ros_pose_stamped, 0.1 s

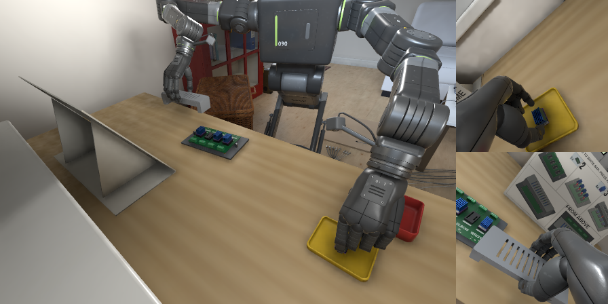R 429 -317 112, 0 0 -100, 99 -14 0, 46, tips 15 17 124, 21 77 125, 4 78 125, -12 78 121, -27 74 110. L 767 248 40, -1 0 -100, -96 27 1, 23, tips 15 -21 124, 15 -73 125, 7 -44 74, -10 -40 66, -21 -39 59. Camera 1060 177 430, -70 -38 -60, -41 91 -8
right_pose: {position: {x: 0.4287, y: -0.3170, z: 0.1119}, orientation: {x: -0.754, y: -0.656, z: 0.001, w: 0.001}}
right_gripper: {position: 0.0458}
right_thumb: {thumb_x: 0.0148, thumb_y: 0.0167, thumb_z: 0.1244}
right_index: {index_x: 0.0209, index_y: 0.0773, index_z: 0.1254}
right_middle: {middle_x: 0.0039, middle_y: 0.0777, middle_z: 0.1253}
right_ring: {ring_x: -0.0124, ring_y: 0.0777, ring_z: 0.1215}
right_little: {little_x: -0.0272, little_y: 0.0740, little_z: 0.1095}
left_pose: {position: {x: 0.7672, y: 0.2483, z: 0.0403}, orientation: {x: 0.603, y: -0.798, z: -0.002, w: 0.002}}
left_gripper: {position: 0.0227}
left_thumb: {thumb_x: 0.0149, thumb_y: -0.0206, thumb_z: 0.1241}
left_index: {index_x: 0.0147, index_y: -0.0729, index_z: 0.1254}
left_middle: {middle_x: 0.0066, middle_y: -0.0437, middle_z: 0.0735}
left_ring: {ring_x: -0.0097, ring_y: -0.0401, ring_z: 0.0655}
left_little: {little_x: -0.0214, little_y: -0.0389, little_z: 0.0592}

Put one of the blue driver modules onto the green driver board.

right_pose: {position: {x: 0.4285, y: -0.3168, z: 0.1124}, orientation: {x: -0.754, y: -0.656, z: 0.001, w: 0.001}}
right_gripper: {position: 0.0307}
right_thumb: {thumb_x: 0.0150, thumb_y: 0.0538, thumb_z: 0.1124}
right_index: {index_x: 0.0202, index_y: 0.0565, index_z: 0.1212}
right_middle: {middle_x: 0.0046, middle_y: 0.0661, middle_z: 0.1224}
right_ring: {ring_x: -0.0119, ring_y: 0.0706, ring_z: 0.1203}
right_little: {little_x: -0.0270, little_y: 0.0738, little_z: 0.1095}
left_pose: {position: {x: 0.7681, y: 0.2486, z: 0.0290}, orientation: {x: 0.603, y: -0.797, z: -0.001, w: 0.002}}
left_gripper: {position: 0.0081}
left_thumb: {thumb_x: 0.0149, thumb_y: -0.0316, thumb_z: 0.1241}
left_index: {index_x: 0.0158, index_y: -0.0609, index_z: 0.1254}
left_middle: {middle_x: 0.0066, middle_y: -0.0438, middle_z: 0.0738}
left_ring: {ring_x: -0.0100, ring_y: -0.0400, ring_z: 0.0650}
left_little: {little_x: -0.0212, little_y: -0.0395, little_z: 0.0584}
